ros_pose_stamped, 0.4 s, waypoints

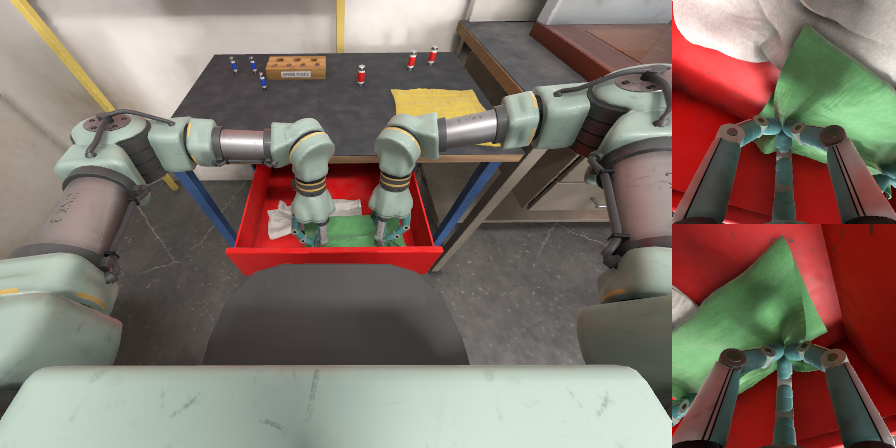R 401 -125 693, -26 0 -97, -84 -50 23, 3, tips 0 -9 144, 7 5 143, -8 6 143. L 390 43 693, -26 0 -97, 84 -50 -23, 0, tips 0 7 144, 10 -6 144, -5 -3 143. Base. Head 0 55. Camera 106 -9 1186, 56 1 -83, 0 -100 -1
right_pose: {position: {x: 0.4008, y: -0.1254, z: 0.6930}, orientation: {x: 0.858, y: -0.496, z: -0.114, w: 0.067}}
right_gripper: {position: 0.0026}
right_thumb: {thumb_x: 0.0000, thumb_y: -0.0090, thumb_z: 0.1445}
right_index: {index_x: 0.0074, index_y: 0.0047, index_z: 0.1431}
right_middle: {middle_x: -0.0084, middle_y: 0.0057, middle_z: 0.1433}
left_pose: {position: {x: 0.3905, y: 0.0430, z: 0.6928}, orientation: {x: -0.858, y: -0.496, z: 0.113, w: 0.067}}
left_gripper: {position: 0.0001}
left_thumb: {thumb_x: 0.0000, thumb_y: 0.0069, thumb_z: 0.1442}
left_index: {index_x: 0.0102, index_y: -0.0060, index_z: 0.1435}
left_middle: {middle_x: -0.0048, middle_y: -0.0026, middle_z: 0.1430}
base: {forward: 0.0000, left: 0.0000, turn_left: 0.000}
head: {pan: -0.002, tilt: 0.961}

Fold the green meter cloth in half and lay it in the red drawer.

right_pose: {position: {x: 0.4011, y: -0.1255, z: 0.6930}, orientation: {x: 0.859, y: -0.496, z: -0.113, w: 0.067}}
right_gripper: {position: 0.0273}
right_thumb: {thumb_x: 0.0000, thumb_y: -0.0231, thumb_z: 0.1464}
right_index: {index_x: 0.0202, index_y: 0.0114, index_z: 0.1461}
right_middle: {middle_x: -0.0202, middle_y: 0.0115, middle_z: 0.1463}
left_pose: {position: {x: 0.3906, y: 0.0431, z: 0.6927}, orientation: {x: -0.858, y: -0.496, z: 0.113, w: 0.067}}
left_gripper: {position: 0.0267}
left_thumb: {thumb_x: 0.0000, thumb_y: 0.0233, thumb_z: 0.1462}
left_index: {index_x: 0.0198, index_y: -0.0114, index_z: 0.1466}
left_middle: {middle_x: -0.0198, middle_y: -0.0112, middle_z: 0.1461}
base: {forward: -0.0001, left: 0.0000, turn_left: 0.000}
